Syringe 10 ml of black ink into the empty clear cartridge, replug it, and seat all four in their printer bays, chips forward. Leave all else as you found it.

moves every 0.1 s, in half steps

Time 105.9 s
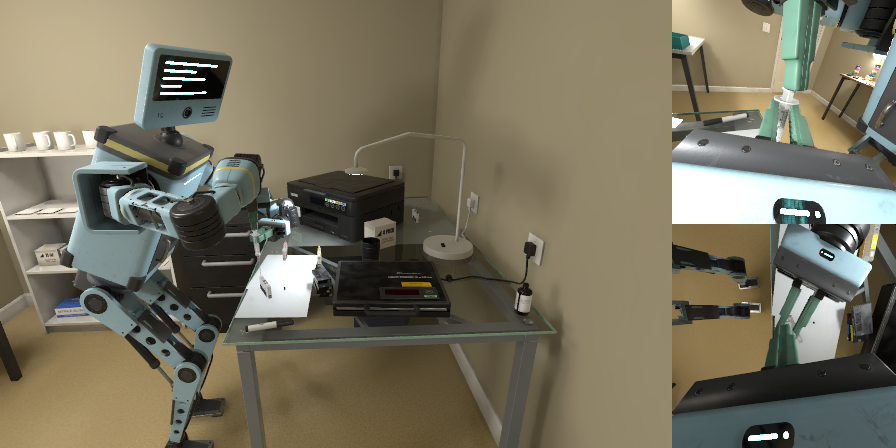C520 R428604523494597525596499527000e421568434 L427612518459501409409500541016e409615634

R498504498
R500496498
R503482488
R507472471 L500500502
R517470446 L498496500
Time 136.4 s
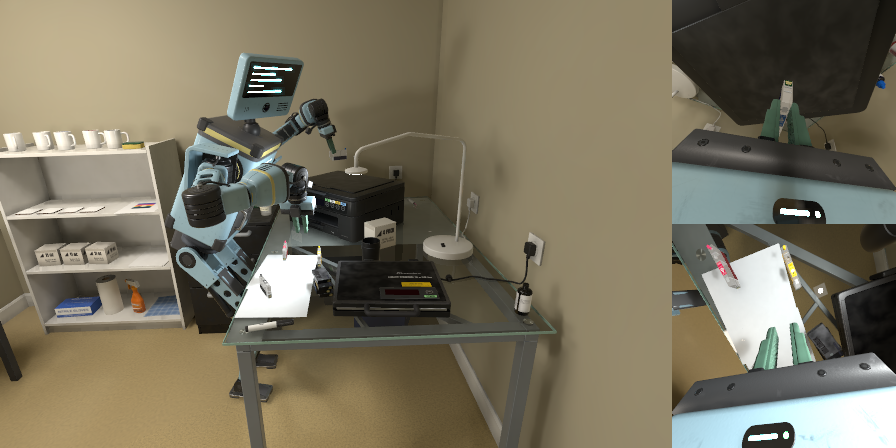C520 R465617546504597526599500485018e410570474 L491572689530595509471500596012e444542752

B483502529
B473501544
B464501557
B458501565
B455501571
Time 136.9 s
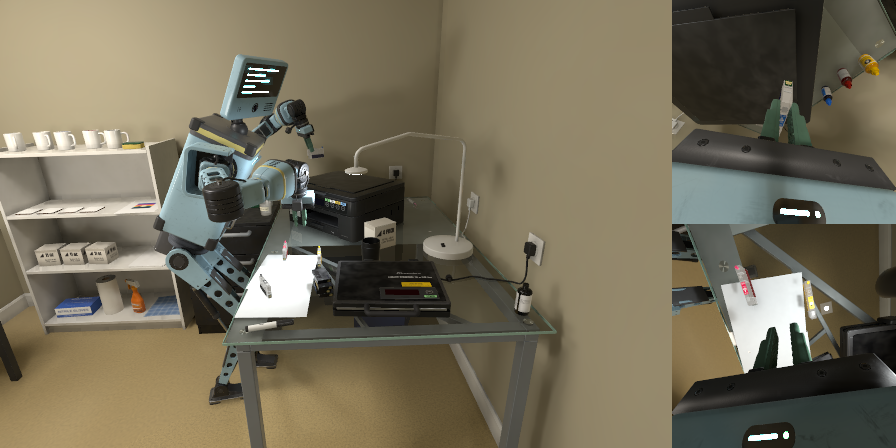C520 R460617565499597526600500504018e420570483 L459572711527595514453500588012e406542762

B454501574
B456501572
B458500567
B464500558
B471501547
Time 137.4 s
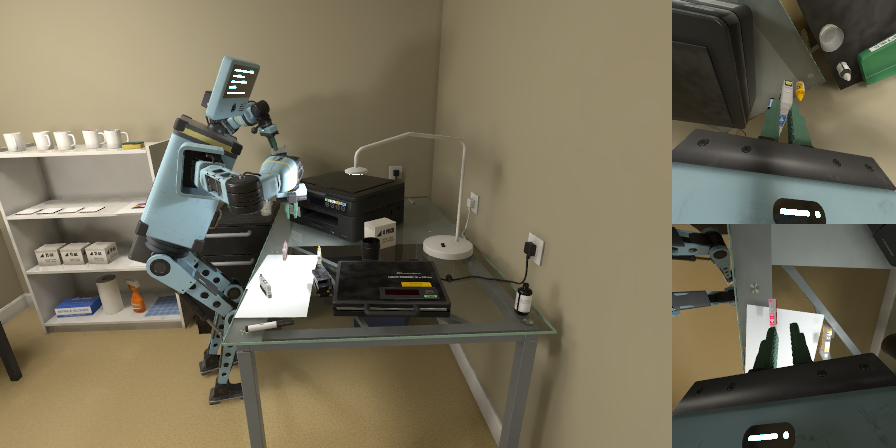C520 R449617587493597525596500529018e431570498 L412572728523595521433500574012e346542764

B479501534
B488501519
hold
hold
hold
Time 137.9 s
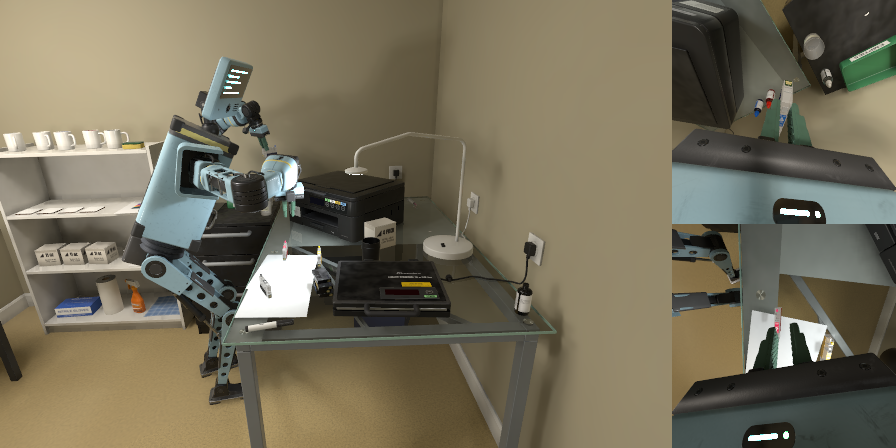C520 R447617591491597524594500533018e433570502 L403572730522595522429500571012e331542762

hold
hold
hold
hold
hold
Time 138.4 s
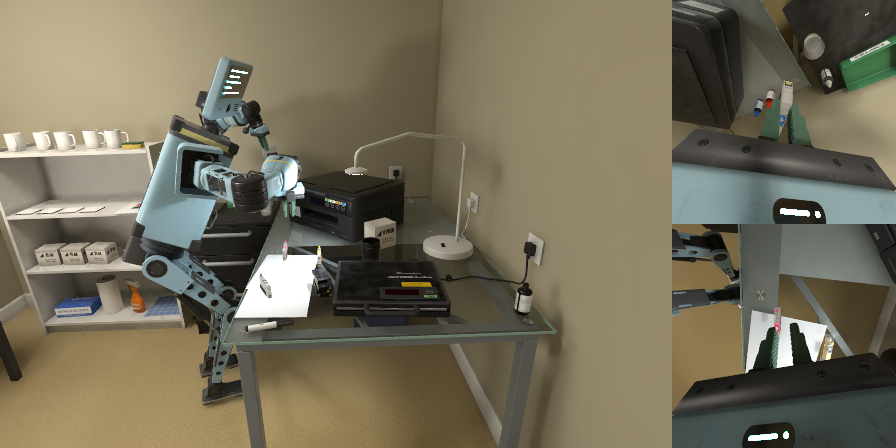C520 R447617591491597525594500533018e433570502 L403572730522595522429500571012e331542762

R503500512502508498497
R506498525504516496492
R513498547505530493500
R519496567509544491500
R522494582515554490500
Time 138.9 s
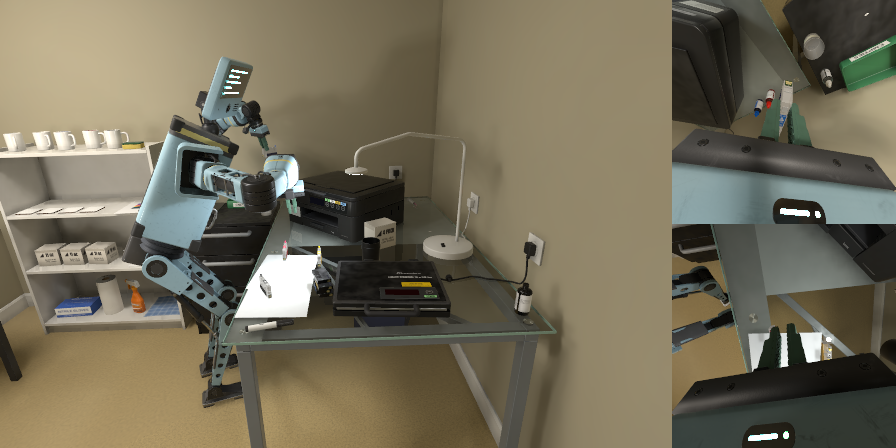C520 R449616600502596529599495512010e439572507 L402572730522595522429500571012e331542762

R525494588517558490490
R527494590521558490500
R527496590523558492500
R527498588527556493500e541520572
R528498586529554493500e536526577
